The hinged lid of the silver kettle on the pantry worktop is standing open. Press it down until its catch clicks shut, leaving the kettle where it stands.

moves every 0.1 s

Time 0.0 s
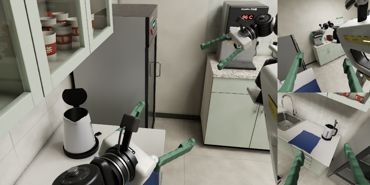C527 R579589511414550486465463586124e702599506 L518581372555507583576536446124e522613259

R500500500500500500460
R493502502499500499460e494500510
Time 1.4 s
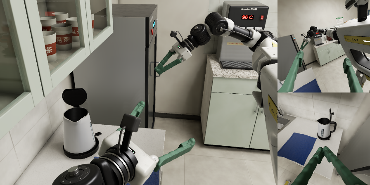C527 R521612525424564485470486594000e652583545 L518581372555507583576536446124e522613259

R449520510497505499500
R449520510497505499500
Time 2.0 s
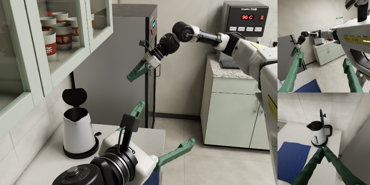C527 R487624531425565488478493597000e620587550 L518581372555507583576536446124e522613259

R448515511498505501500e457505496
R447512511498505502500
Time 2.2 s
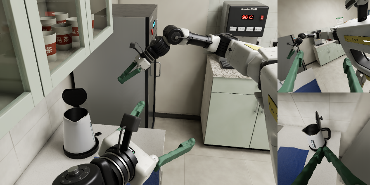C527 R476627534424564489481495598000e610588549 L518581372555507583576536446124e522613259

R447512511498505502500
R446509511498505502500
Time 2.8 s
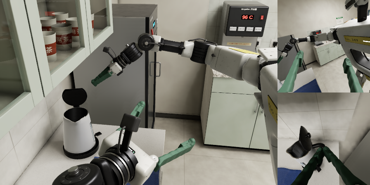C527 R442633541421561494491499600000e579592540 L518581372555507583576536446124e522613259

R467501508500504503500
R481500506500503502500
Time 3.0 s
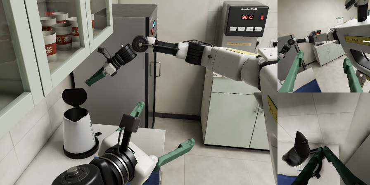C527 R436633542420559495493499600000e573592536 L518581372555507583576536446124e522613259

R493498503
hold
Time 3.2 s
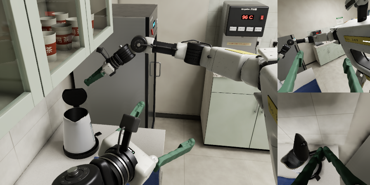C527 R435633543419559496494499600000e571592535 L518581372555507583576536446124e522613259

hold
R498501500
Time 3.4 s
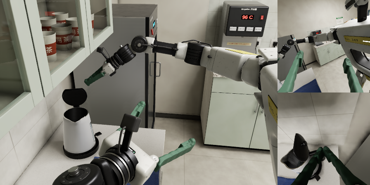C527 R435633543419559496495499600000e571592535 L518581372555507583576536446124e522613259

R492503497
R486506494
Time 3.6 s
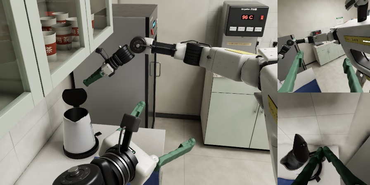C527 R433634542419559496494499600000e570592534 L518581372555507583576536446124e522613259

R480507490
R477508487
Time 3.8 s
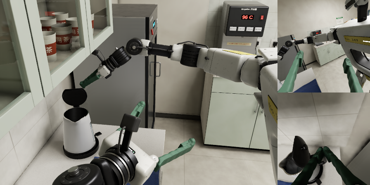C527 R428635540419559496494500600000e566593531 L518581372555507583576536446124e522613259

R476507484
R478506483
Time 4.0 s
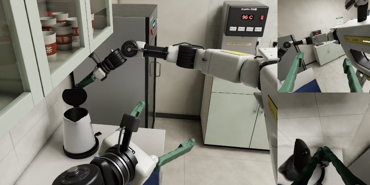C527 R423637536419559496494500600000e560593527 L518581372556507583576536446124e522613259

R485502480
R493498478
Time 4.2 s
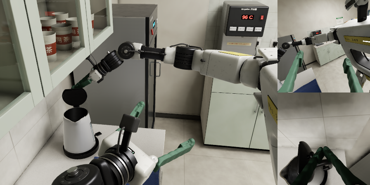C527 R420637532419559496494499600000e557593524 L518581372556507583576536446124e522613259

R500494477
R504493476
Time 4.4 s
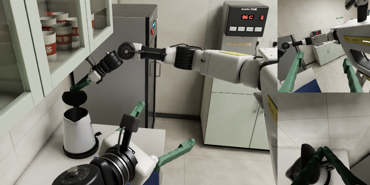C527 R420636526419559496495499600000e557593524 L518581372555507583576536446124e522613259

R506495474
R506498472
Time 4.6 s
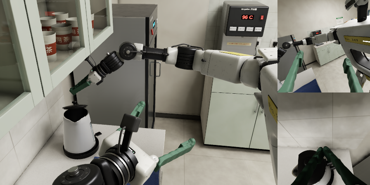C527 R421635520419559496495499600000e559594525 L518581372555507583576536446124e522613259

R506502472
R506505473
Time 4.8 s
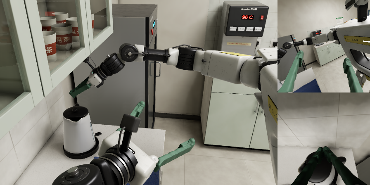C527 R423636514419559496495499600000e559595526 L518581372555507583576536446124e522613259

R506510474
R506513476e502505501
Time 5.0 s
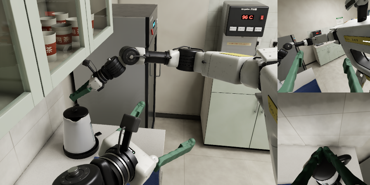C527 R424638509419559496495499600000e560596526 L518581372556507583576536446124e522613259

R505515480
R503514485
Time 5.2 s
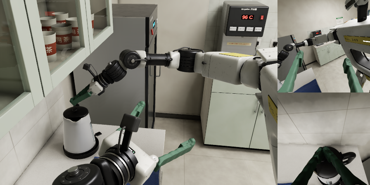C527 R425641505419559496495499600000e560597526 L518581372556507583576536446124e522613259

R502514489
R502511492
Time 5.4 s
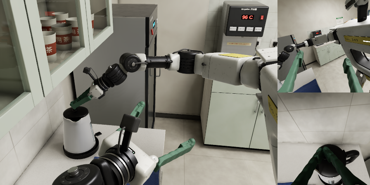C527 R425644502419559496495499600000e560599526 L518581372555507583576536446124e522613259

R501509496
R500508499
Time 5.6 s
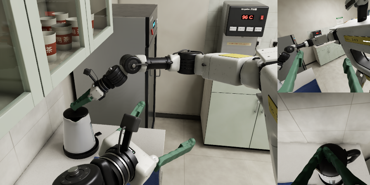C527 R425645502419558496495499600000e561600526 L518580372555507583576536446124e522613259

R500508499
R500508500
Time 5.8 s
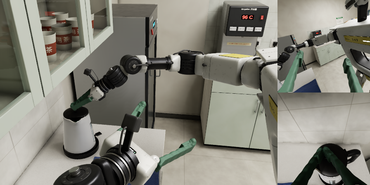C527 R426645502419558496495499600000e561600526 L518581372555507583576536446124e522613259

hold
hold
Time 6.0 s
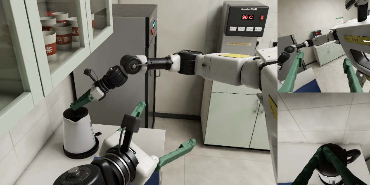C527 R425645502419558496495499600000e561600526 L518581372555507583576536446124e522613259

R504502500
R509495499500500499540
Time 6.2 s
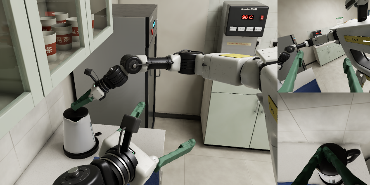C527 R427645502419558496495499600000e561600527 L518581372555507583576536446124e522613259

R519487500500500499540
R529479500500500500540
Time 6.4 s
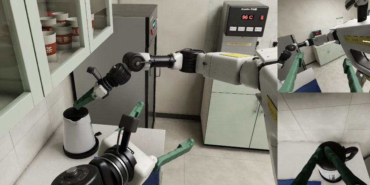C527 R431641502419559497495499600013e564599529 L518581372556507583576536446124e522613259

R539481499500500500540
R545485498500499500540
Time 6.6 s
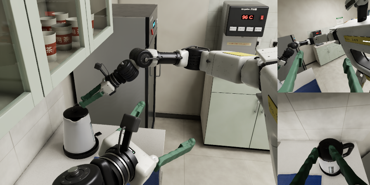C527 R441637501419558497495499600041e570598534 L518580372555507583576536446124e522613259

R547489498500499499540
R546492498499500499540
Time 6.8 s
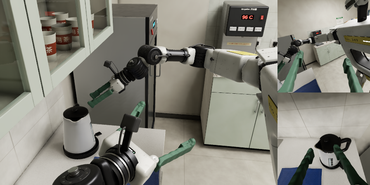C527 R451635500419558497495499600070e577597538 L518581372555507583576536446124e522613259

R542495498499500499540
R537496499500499499540
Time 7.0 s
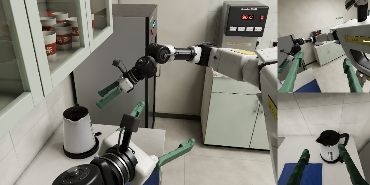C527 R460634500419558496495499600099e584596542 L518581372555507583576536446124e522613259

R527497499500499500533
R518498499e514494505
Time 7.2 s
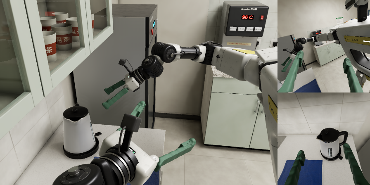C527 R465633500419558496495499600124e590595544 L518580372555507583576536446124e522613259

R509500499
hold
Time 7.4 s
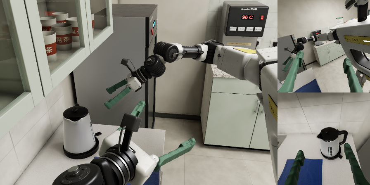C527 R467633499419558496494499600124e592594544 L518580372555507583576536446124e522613259

R500502500500500499500
hold
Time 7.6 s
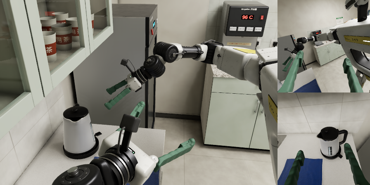C527 R467633500419559496495499600124e591594544 L518581372555507583576536446124e522613259

hold
hold
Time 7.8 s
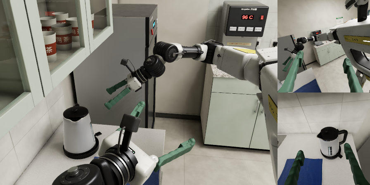C527 R467633500419559496495499600124e591594544 L518581372555507583576536446124e522613259

hold
hold
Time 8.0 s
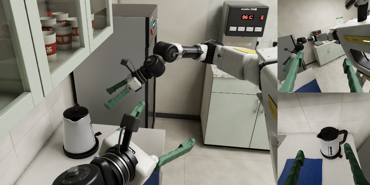C527 R467633500419559496495499600124e591594544 L518581372555507583576536446124e522613259

hold
hold
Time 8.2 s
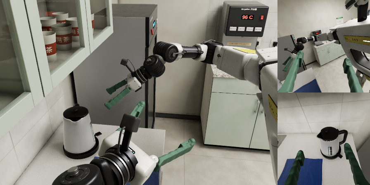C527 R467633500419559496494499600124e591594544 L518581372555507583576536446124e522613259

hold
hold
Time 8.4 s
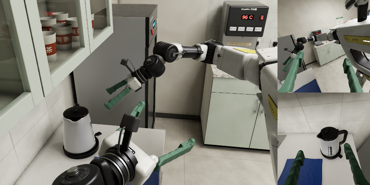C527 R467633500419559496494499600124e591594544 L518581372555507583576536446124e522613259

done
